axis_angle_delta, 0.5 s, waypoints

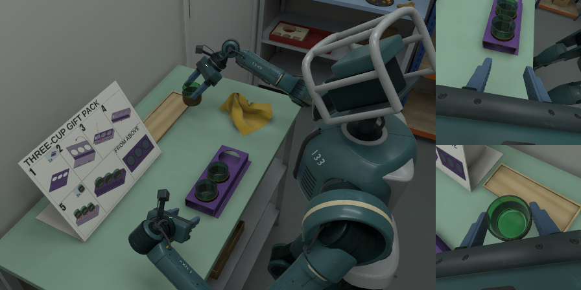R 561 -438 995, 62 38 -68, 53 -85 1, 70. L 435 102 975, -21 -78 -59, -97 25 1, 55. Base. Camera 206 772 1914, 15 -71 -69, -98 -21 0

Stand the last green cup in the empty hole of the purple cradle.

right position: -14.9 13.6 -0.7; rotation: 0.02 0.03 1.00 18.7; gripper: 6.0
left position: 0.0 0.0 0.0; rotation: 0.53 -0.76 0.37 0.1
base: 0.0 0.0 0.0
